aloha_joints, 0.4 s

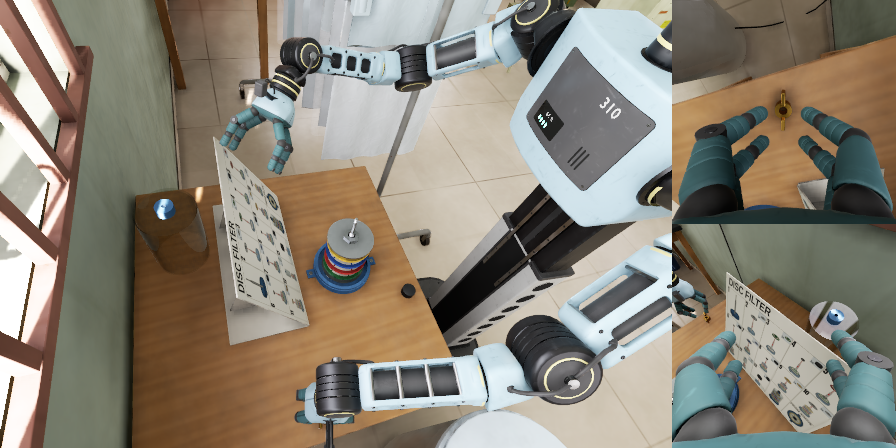R joints 39 31 -25 82 -111 63 -124, 645 -165 325, 51 60 -62, 76 -65 -1, 99, tips 19 -58 131, 19 58 131, -19 58 131, -19 -58 131. L joints 42 22 -39 45 -139 76 -3, 552 295 68, 0 0 -100, 98 -20 0, 34, tips 19 25 131, 19 -25 131, -19 -25 131, -19 25 131. Torso joints 876. Base. Camera 648 372 848, -22 -54 -81, -97 20 13
[0.732, 0.379, -0.677, 0.783, -2.430, 1.323, -0.045, 0.30, 0.019, 0.025, 0.131, 0.019, -0.025, 0.131, -0.019, -0.025, 0.131, -0.019, 0.025, 0.131, 0.673, 0.540, -0.430, 1.431, -1.938, 1.106, -2.168, 0.89, 0.019, -0.058, 0.131, 0.019, 0.058, 0.131, -0.019, 0.058, 0.131, -0.019, -0.058, 0.131, 0.876, 0.000, 0.000, 0.000]

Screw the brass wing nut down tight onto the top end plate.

[0.784, 0.292, -0.691, 0.546, -2.431, 1.196, -0.122, 0.21, 0.019, 0.020, 0.131, 0.019, -0.020, 0.131, -0.019, -0.020, 0.131, -0.019, 0.020, 0.131, 0.671, 0.540, -0.429, 1.431, -1.939, 1.103, -2.168, 0.89, 0.019, -0.058, 0.131, 0.019, 0.058, 0.131, -0.019, 0.057, 0.131, -0.019, -0.057, 0.131, 0.876, 0.000, 0.000, 0.000]
